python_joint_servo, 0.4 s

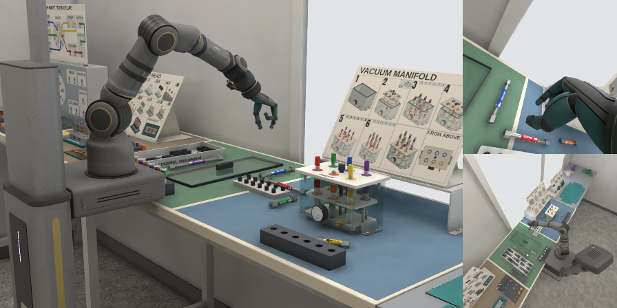R joints 53 28 55 101 -59 35 54, 563 -87 182, 1 0 -100, 93 -37 1, 14, tips 13 21 104, 12 58 105, 6 37 62. Torso joints 584. Base. Camera -746 -1541 553, 61 76 -23, 78 -63 0
arm.servo_j([0.928, 0.491, 0.957, 1.765, -1.025, 0.619, 0.943])
arm.gripper.move(0.014)
arm.move_thumb(0.013, 0.021, 0.104)
arm.move_index(0.012, 0.058, 0.105)
arm.move_middle(0.006, 0.037, 0.062)
torso.move(0.584)
base.move(0.000, 0.000, 0.000)

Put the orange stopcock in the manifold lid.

arm.servo_j([0.630, 0.508, 0.959, 1.806, -1.164, 0.670, 1.185])
